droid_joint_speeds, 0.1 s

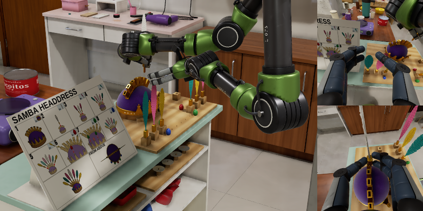R joints -9 26 60 -63 -62 -165, 662 -326 218, -10 -82 -57, -99 12 -1, 9, tips 0 -13 145, 12 12 146, -12 12 147. L joints -40 -19 116 18 -27 87, 476 -37 276, 91 -10 -41, -11 -99 0, 24, tips 0 21 146, 12 -20 147, -12 -20 147. Torso joints 744. Base. Camera -159 1366 816, 38 -84 -39, -91 -41 0

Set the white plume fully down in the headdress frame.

[-0.11, 0.14, -0.27, 0.00, 0.02, 0.19, 1.00, 0.000, 0.000, 0.000, 0.000, 0.000, 0.000, 0.000, 0.000, 0.000, 0.00, 0.00, 0.00, -0.01, 0.00, 0.01, 0.81, 0.000, 0.000, 0.000, 0.000, 0.000, 0.000, 0.000, 0.000, 0.000, 0.000, 0.000, 0.000, 0.00]
